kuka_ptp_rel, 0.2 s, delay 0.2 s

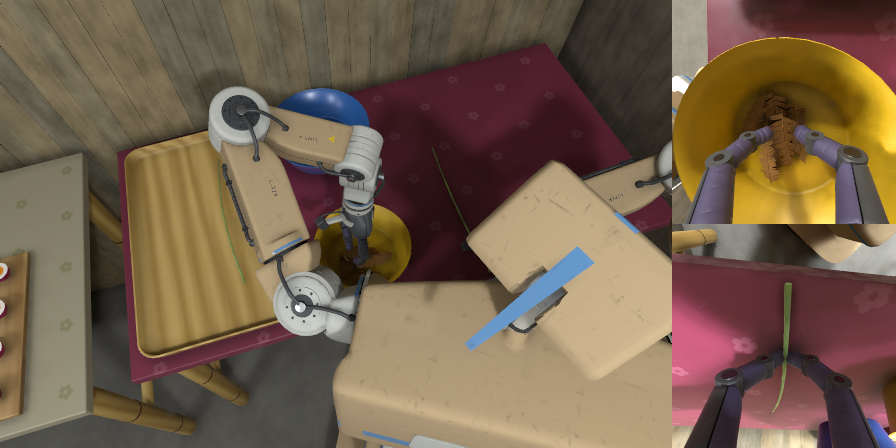R joints 121 -8 -111 120 -59 -14 93, 339 7 17, 35 23 -91, -54 84 0, 0, tips 0 -7 146, 0 9 146. L joints 127 38 -120 136 -67 25 40, 247 266 36, -24 3 -97, 78 61 -18, 22, tips 0 20 146, 0 -19 146. Torso joints 328. Base. Camera -167 151 949, 46 16 -88, 23 -97 -6

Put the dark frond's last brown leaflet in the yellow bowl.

R: PTP_REL {A1 3.97, A2 -0.41, A3 3.78, A4 -0.55, A5 -3.41, A6 5.10, A7 5.99}
L: PTP_REL {A1 0.10, A2 0.03, A3 0.09, A4 -0.01, A5 -0.07, A6 0.17, A7 -0.01}
L: GRIP(26.2)
L: SET_thumb({thumb_x 0.0, thumb_y 5.4, thumb_z 0.9})
L: SET_index({index_x 0.0, index_y -6.2, index_z 1.1})
